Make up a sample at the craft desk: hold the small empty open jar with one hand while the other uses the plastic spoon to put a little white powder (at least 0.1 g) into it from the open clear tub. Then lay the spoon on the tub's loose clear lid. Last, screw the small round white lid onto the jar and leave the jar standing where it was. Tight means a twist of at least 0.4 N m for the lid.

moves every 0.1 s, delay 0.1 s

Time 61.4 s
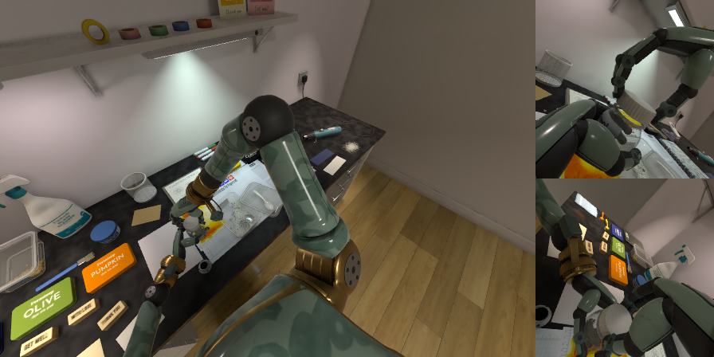C550 R446616310497600500402497482036t513513605i517562605m503561605e502531304 L451629314576513564564505423018t512476602i517443603m503447603e441617214

R500500498500509501500
R501502497499516500500
R503502498499519499500
R503501499499520500500
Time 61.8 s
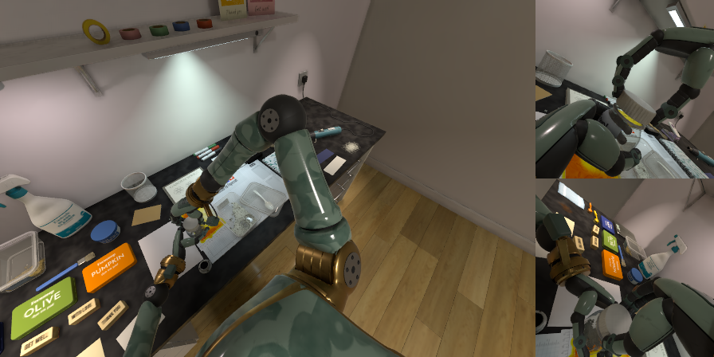C550 R446617309498600500400498497036t512513604i518562605m503561605e508534310 L451629314576513564564505423018t512476602i517443603m503447603e442617215

R502500500500526501500t504532490i499478494m501489496
R501500498499536500500t504534489i499477493m501488496e492510504
R500500497499544500500t504537486i499475491m501487495
R500500497499547500500 Lt505469487
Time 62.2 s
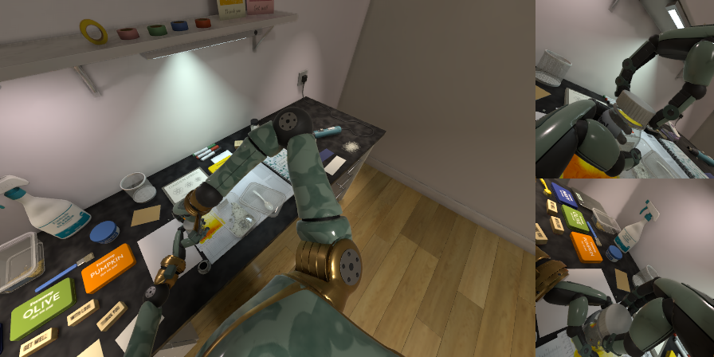C550 R446617309497600500409497542036t513513604i517562605m503561605e513543318 L451629313575513564564505424018t512476602i517443603m503447603e441617214

R501501498499547500500t504537487
R501501498498548500500
R501500498498547500500
R502500498499544500500
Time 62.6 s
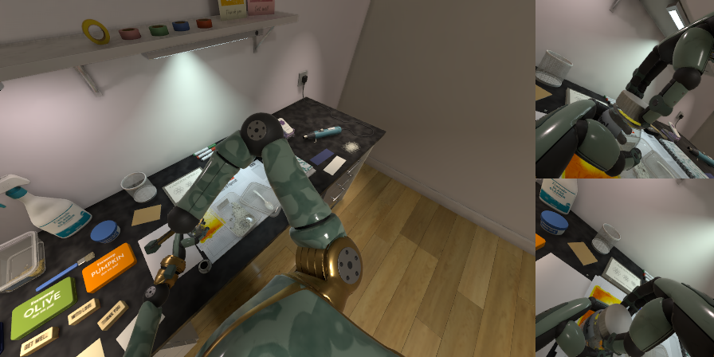C550 R446617310497600500459499591036t512513604i517562605m502561605e500542312 L451629314575513564564505424018t512476602i517443603m503448603e442617214

R502500497499540500500e475509485
R501501497498534500500
R501501497498527500500
R501500498499521500500
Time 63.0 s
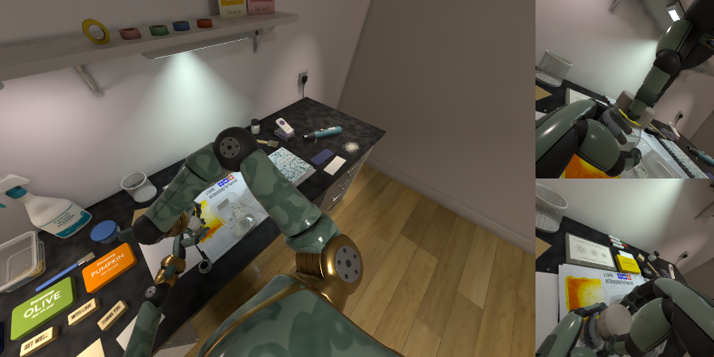C550 R447617310497600501514500599035t509514604i518562605m503561605e490545306 L451629314576513564564505423018t512476602i517443603m503448603e442617214

R501500498499515500500
R502500498499511499500t511536487i499475492
R501500498499508500500
R501500498499506500500t514536487m501485495
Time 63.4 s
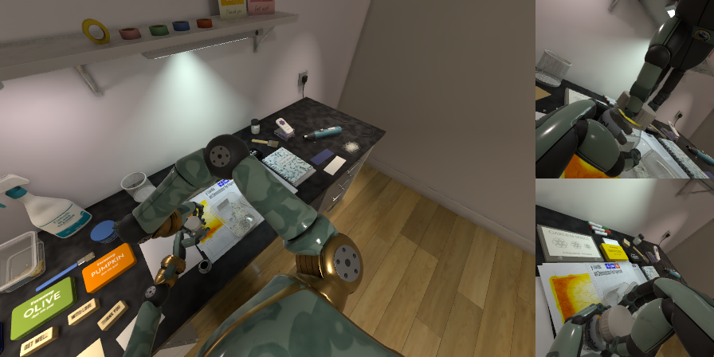C550 R447617310497600501534500594035t505515604i520561605m503562605e486546303 L451629313576513564564505423018t511476602i518444603m503448603e442617214

R501500498499506500500
R501501498499506500500t516536486
R501500498498506500500
R502500498498505500500t518537486
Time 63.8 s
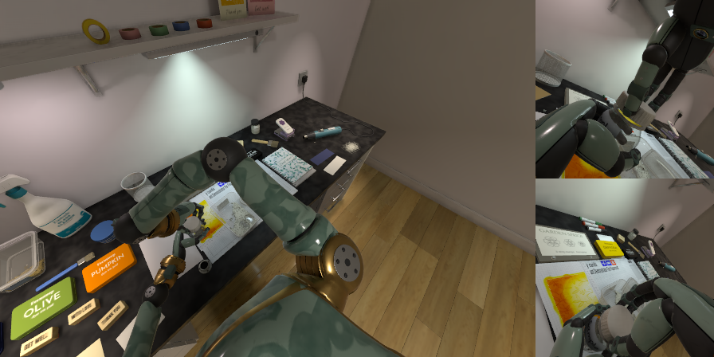C550 R447617310497600501541500591035t505515604i521561605m505562605e485547302 L451629313576513563563505423018t511476602i518444603m503448603e441617214

R502500498499505500500
R501500498499505500500
R501500498499505500500t520537485i495475491e498507502
Lt507469487
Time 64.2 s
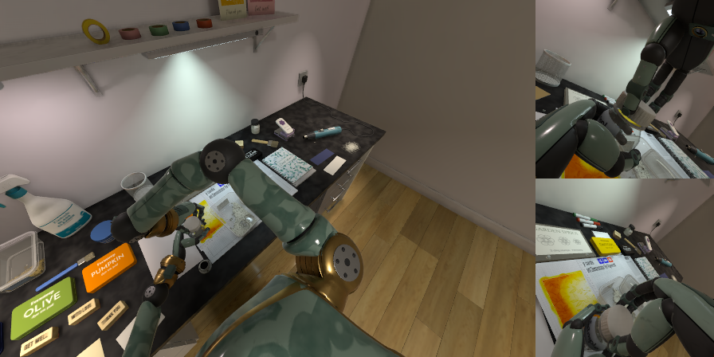C550 R447617309497600501545500589034t505515604i521561605m505563605e485547302 L451629313576513563563505423018t511477602i518444603m503449603e441617215

hold
Rt521538484i498475491
hold
hold
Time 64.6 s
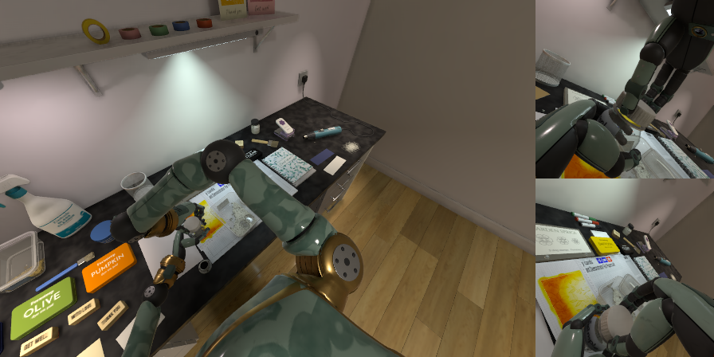C550 R447617309497600501546500589035t507514604i517561605m505562605e485548302 L451629313577513563563505422017t511477602i518445603m503449603e441617215

hold
hold
hold
hold
Lm501512494
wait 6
Rt521538484m498485495
hold
hold
Rm499487496
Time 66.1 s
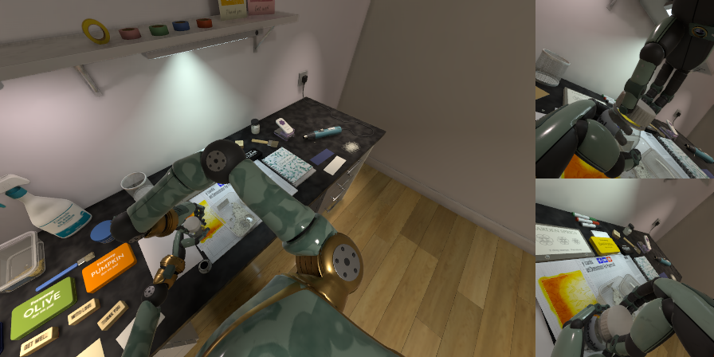C550 R447617309497600501546500589035t508514604i517561605m504562605e485548302 L451629313577513562562505422017t512477602i518445603m503449603e441616215

hold
hold
Lt508469487
hold
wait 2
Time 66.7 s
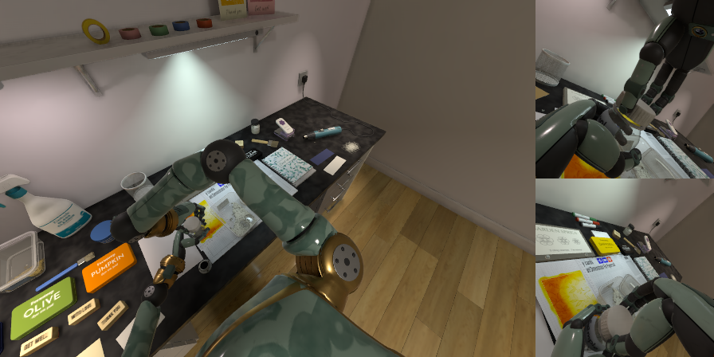C550 R447617309497600501545500589035t508514604i517562605m503562605e485548302 L451629313577513562562505422017t512477602i518445603m503449603e441616215

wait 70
Lt506469487i499516495m502511495
hold
hold
R501501499 Lt506469488m500509496
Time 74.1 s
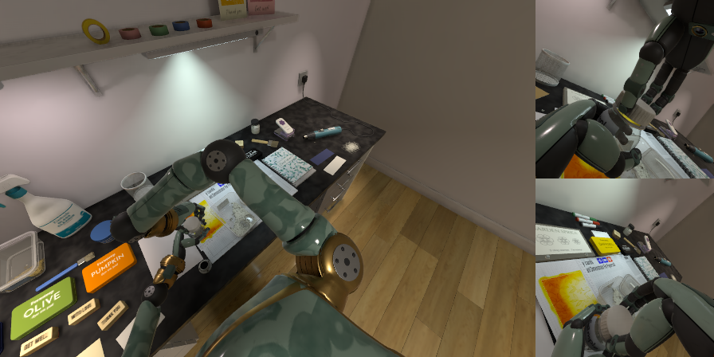C550 R447616309497600501545500589035t508514604i517561605m503562605e485548302 L452629313577513562562505422017t513477602i517445602m505450603e441616215

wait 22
Lt507468488i499515496
hold
hold
hold
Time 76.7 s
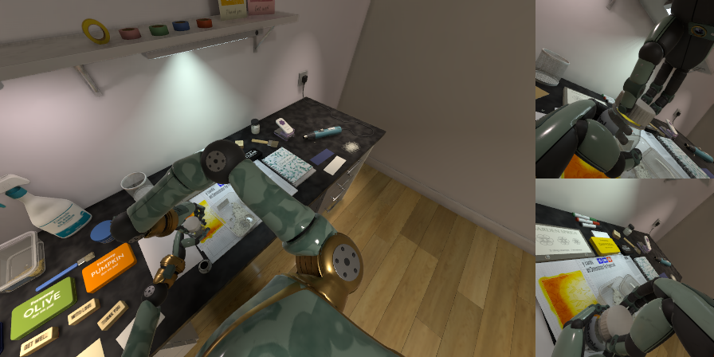C550 R447617309498600501545500589035t508514604i517561605m503561605e485548302 L451629313577513562562505422018t513477602i517445603m504449603e441616215

hold
R501500498499498501500
R501500498499493501500t520534488i499479494m499490498 Lt505477493i499510498m500507497
R502500499499493500500t519530490i499482495m499491498 Lt502492498i500504499m500502499
R501500499499495500500t517526492i499483495m500493498 Lt500501500i500499500m500499500
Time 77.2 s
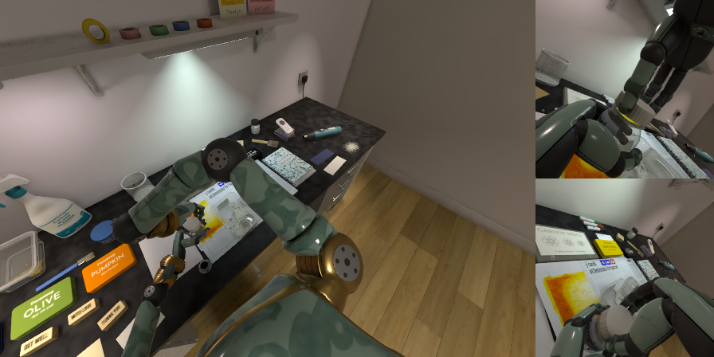C550 R447617309497600501539500592036t510514604i517562605m502561605e486547303 L451629313577513562562505422018t513477602i517444603m504449603e441616215

Rt514522495i499486497m500495499 Lt500502500i500498500m500498500
Rt510518496i499488497m501497499 Lt500502500i500497500m500496500
Lt500503500i500497500m500495500
R501500500t500517497 Lt500513502i500486502m500482502
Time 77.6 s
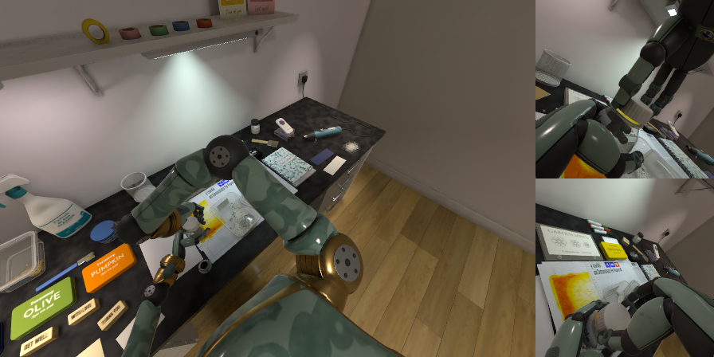C550 R447617309497600500534501594036t521513604i516563605m502559605e486547303 L451629314576513563563505423024t513481602i517441603m504447603e441616215

R501500499500500500500t498517497 Lt500525501i501474501m500479502
R501500499 Lt500520501i501474500m500478501
Rt496511499i500491499m501500501 Lt500512500i501477497m499485500
R502499500t495511499 L500499498i501494500
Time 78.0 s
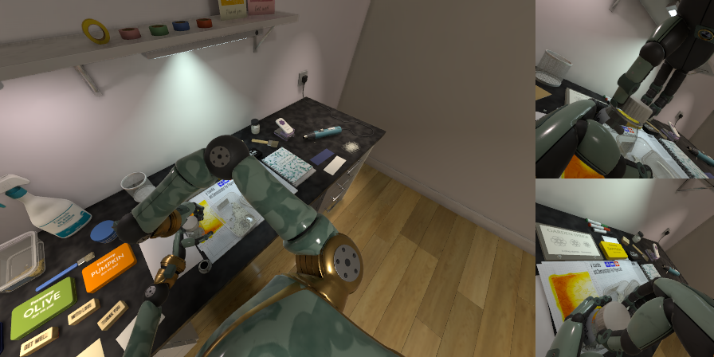C550 R447617309497600500534501594036t521513604i516563605m502559604e486547303 L451629314576513564564505423065t513500604i517418605m504427605e442617215

R507496504500499500500t495511499i501490499m501500500 L495497494i500503501
R512493509500497500500t496511498m501498499 L489494489i500509502
R516490515500495500500 L486493486i500508501m500499500
R516490521501493500500 L485493485
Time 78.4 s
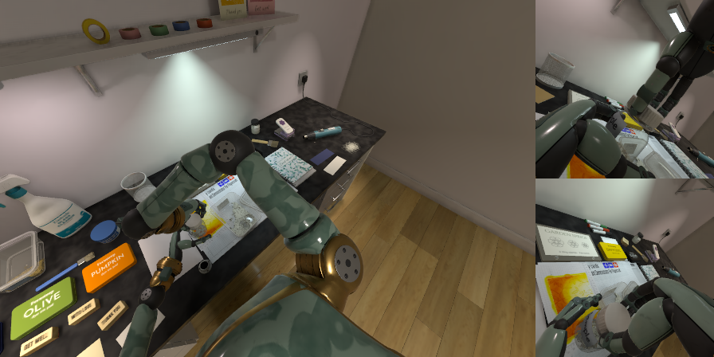C550 R449615311497600500532501595037t516513605i517564605m503561605e489545305 L448628312576513564564505424074t513503604i518414605m503419605e440616212

R507493530501490499500t499514498i499489498m501497499e519500516 L486493486
R498497538500487499500t499516498i499488498m501496499e515508517 L488494489
R492502544500485499500t499518497i499487497e512512516 L493497494
R491504547501484499500 L498499497
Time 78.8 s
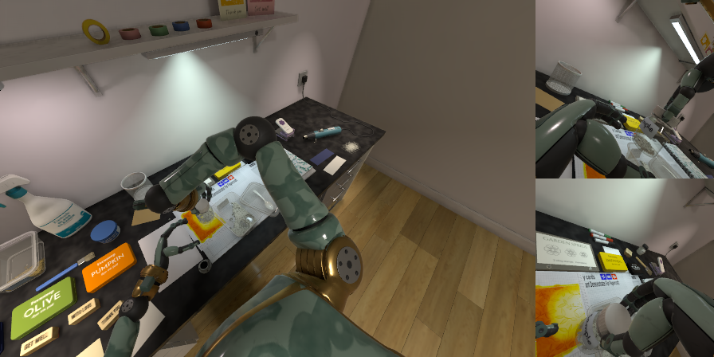C550 R452612325498600499518501598037t515512604i518563605m503561605e498543312 L442625306576513564564505424072t513503604i518418605m503418605e435615207

R495505548501484500500m500495499
R501507548501484500500
R504508548502484500500
R504509546502485500500
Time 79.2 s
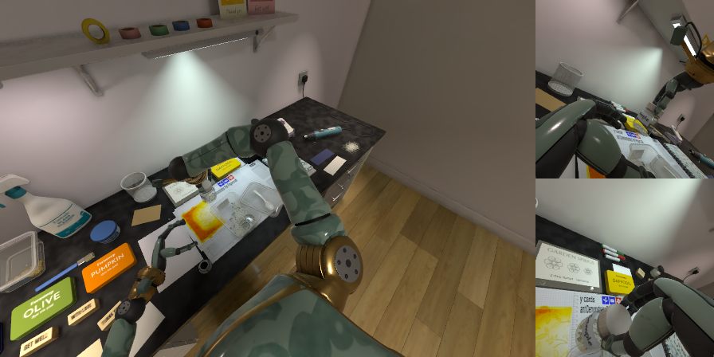C550 R450615345499600499494501600037t513512604i518563605m503561605e504548318 L441625305576513564564505424072t513503604i518418605m503418605e435614206

R504513540501487500500
R503518531501489500500
R502524519501492500500
R501528510501495500500
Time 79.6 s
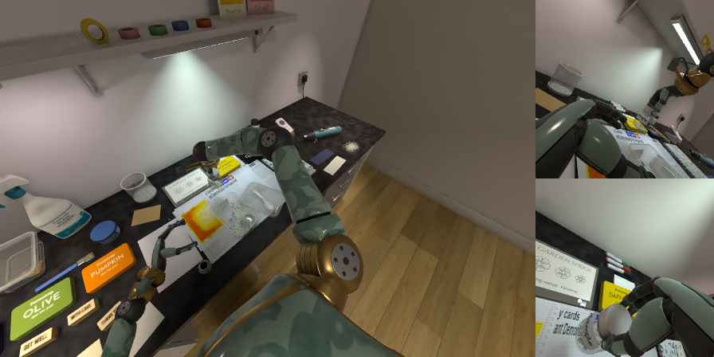C550 R451621363500600499475501597037t513512604i518563605m502561605e507556322 L441625305575513564564505424072t513503604i518418605m503418605e435614206

R501524504501496500500e494521502
R501518502501497500500t500517497
R501510500t499515498i499489498m501496499
Rt500512498i499491498m501497499
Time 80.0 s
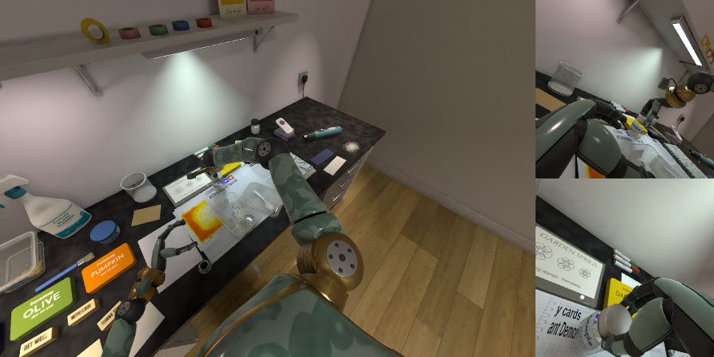C550 R451631367500600500468500595037t513512604i518563605m502561605e505563323 L441625305576513564564505424072t513503604i518418605m503418605e435614206

hold
hold
hold
hold
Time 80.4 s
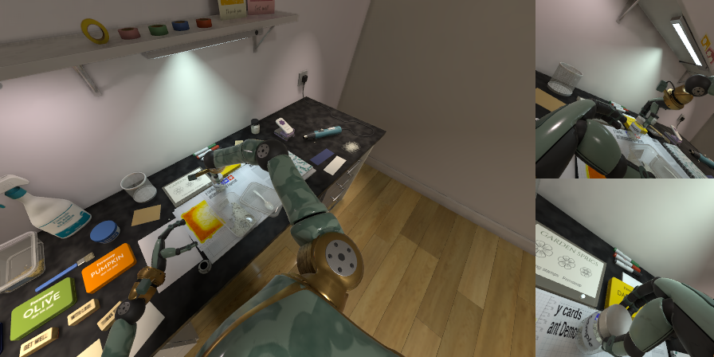C550 R451632367500600500468500595038t512512604i517563605m503561605e505564323 L441625305576513564564505424072t513503604i518418605m503418605e435614206

R502498498
hold
hold
hold
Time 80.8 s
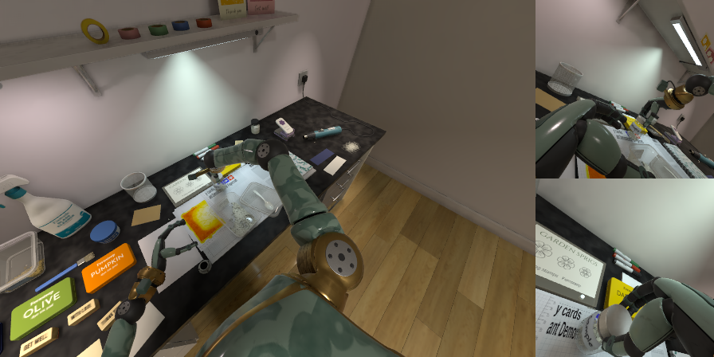C550 R451632367500600500468500595038t512512604i517563605m503561605e505564323 L441625305576513564564505424072t513503604i518418605m503418605e435614206

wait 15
R501501498
R501504498
R500506498501500501500
R500506498
R501506498
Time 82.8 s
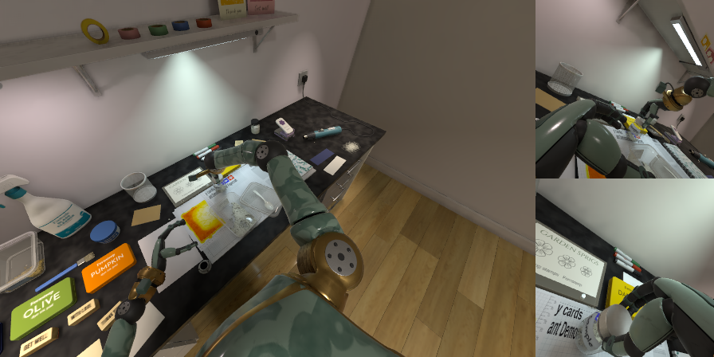C550 R451634367500600500468499595038t512512604i517563605m503561605e504565323 L441625305576513564564505424072t513503604i518418605m503418605e435614206

R501505498t501509499i499494499m501498499
Rt500503500i500498500m500499500
R501500497501500500500t500499500i500501500m500501500
Rt500498500i500502500m500502500
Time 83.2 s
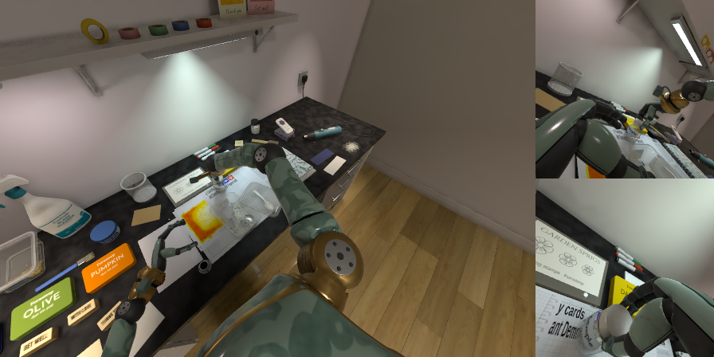C550 R450636368499600501468499595038t512511604i517563605m503561605e504566323 L441625305576513564564505424072t513503604i518418605m503418605e435614206

Rt500497500i500503500m500504500
Rt500496500i500504500m500505500
Rt500493500i500509500m500511500
Rt501496500
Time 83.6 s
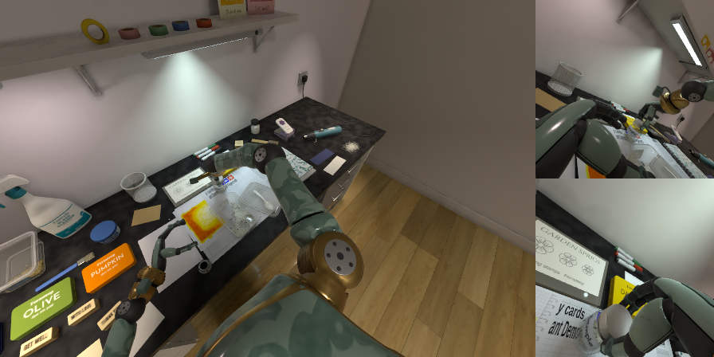C550 R450636368499600501468499595045t512508604i517566605m503565605e504566323 L441625305576513564564505424072t513503604i518418605m503418605e435614206

Rm501506500
Rt501500500
hold
R502493498
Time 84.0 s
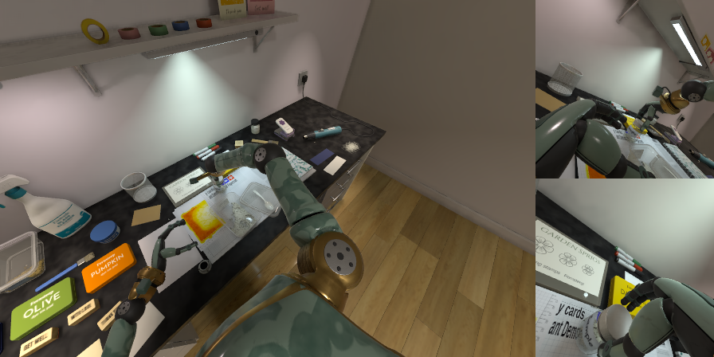C550 R450636368499600501468499595057t513504604i517573605m503573605e504566323 L441625305576513564564505424072t513503604i518418605m503418605e435614206

R502487497
R502483496500500501500
R504482493501500501500
R511482486504500502500
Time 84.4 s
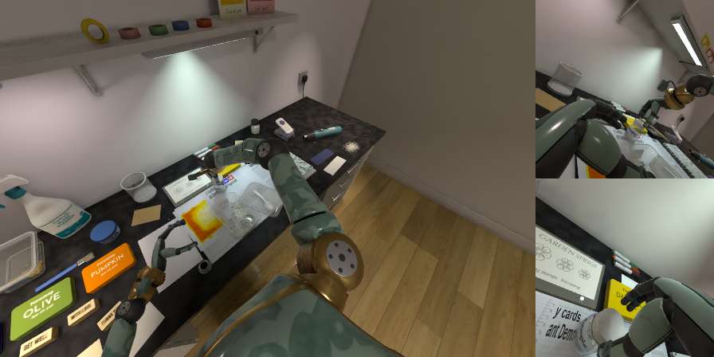C550 R451631367499600501468498595057t513504604i517574605m504573605e505563323 L441625305576513564564505424072t513503604i518418605m503418605e435614206

R517481479506500504500e525483504
R521480474506500505500
R521481472507500505500
R516485477506500504500
